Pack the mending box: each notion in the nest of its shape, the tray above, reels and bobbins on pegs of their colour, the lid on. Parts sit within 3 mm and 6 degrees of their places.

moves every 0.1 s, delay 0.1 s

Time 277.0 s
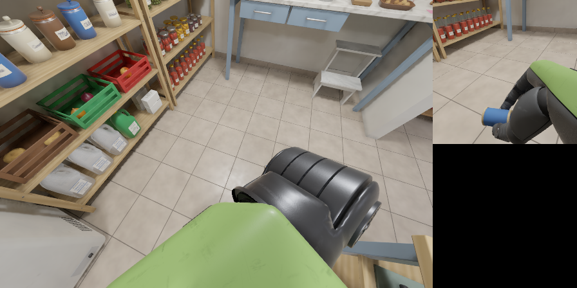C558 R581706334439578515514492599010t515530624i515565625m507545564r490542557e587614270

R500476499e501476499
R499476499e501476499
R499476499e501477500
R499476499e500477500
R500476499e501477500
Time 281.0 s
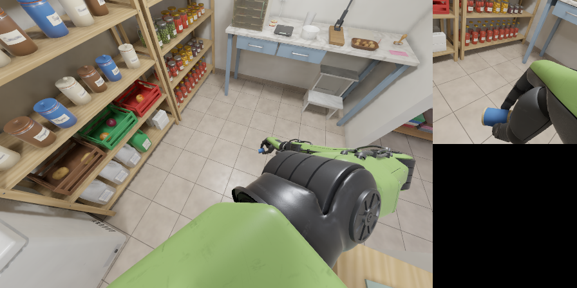C558 R566683353471596501484494599010t515530624i515565625m507545564r490542557e604586282

R478470520505494483500
R478471519507494483500
R480472517509494483500
R481474516510494484500
R481475515511494485500
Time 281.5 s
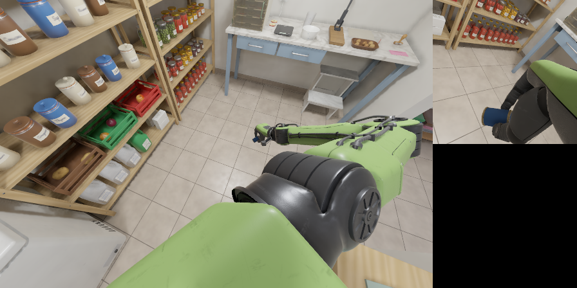C558 R557668364501599510471491595010t515530624i515565625m507545564r490542557e603573297

R480475515512495485500
R480475514511496485500
R481477514510496486500
R481478515509497486500
R481479516507497486500
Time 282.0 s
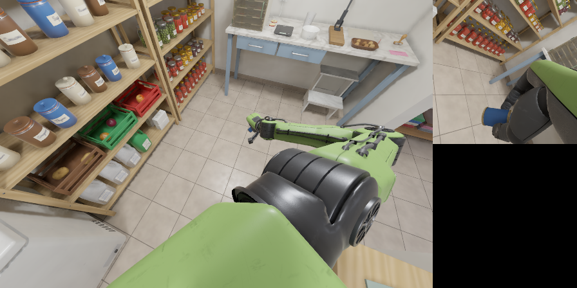C558 R548655372525592529459483590010t515530624i515565625m507545564r490542557e601581296

R480479516505497486500
R481479517504496486500
R480477517502495486500
R481476518502494486500
R480475519501492486500
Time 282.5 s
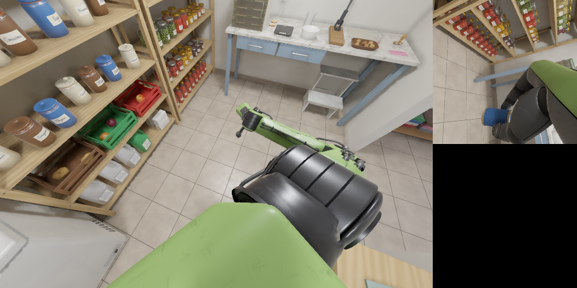C558 R539643381545581538450488586010t515530624i515565625m507545564r490542557e588601295

R480473521502490486500
R479471522503489486500
R479470522504488487500
R480472521504488489500
R482474519505490491500
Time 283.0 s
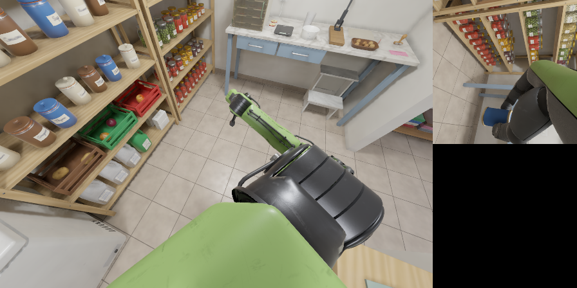C558 R528629392555567551433498574010t515530624i515565625m507545564r490542557e572611302

R484478516505491493500
R491486509
R497495503
hold
hold
